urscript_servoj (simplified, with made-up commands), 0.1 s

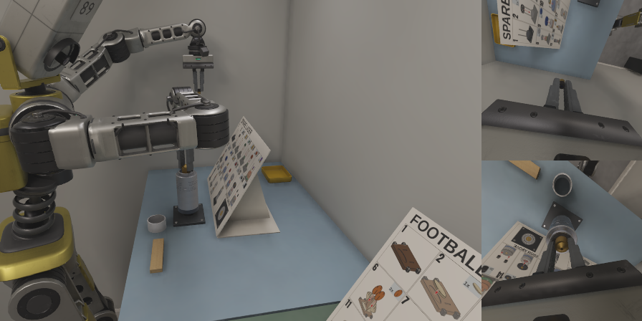R joints 92 16 -88 101 -87 92 -120, 387 -2 1039, 0 0 -100, -42 91 1, 25. L joints 127 25 -123 50 -56 100 -91, 549 262 1233, 0 0 -100, -94 33 0, 10. Torso joints 468. Base. Camera 87 -863 1397, 47 81 -35, 87 -50 1
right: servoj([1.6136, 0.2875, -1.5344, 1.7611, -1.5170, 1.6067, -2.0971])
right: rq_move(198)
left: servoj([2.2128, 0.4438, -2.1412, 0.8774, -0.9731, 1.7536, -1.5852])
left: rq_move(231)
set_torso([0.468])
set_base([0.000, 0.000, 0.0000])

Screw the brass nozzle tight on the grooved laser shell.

right: servoj([1.6210, 0.2860, -1.5425, 1.7620, -1.5170, 1.6058, -1.5803])
right: rq_move(255)
left: servoj([2.2124, 0.4427, -2.1411, 0.8764, -0.9731, 1.7538, -1.5851])
left: rq_move(255)
